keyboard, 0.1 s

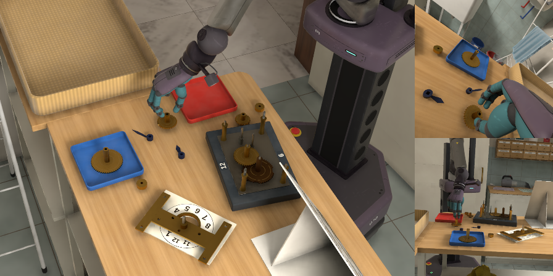R -45 1300 1283, 0 100 0, -96 0 -26, 25, tips 15 27 124, 24 67 125, 6 67 125, -10 41 65, -21 39 58. Camera 1363, 3 74 67, 100 -4 0

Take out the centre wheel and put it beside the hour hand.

> d17 r10 s12 ring 0 -1 1
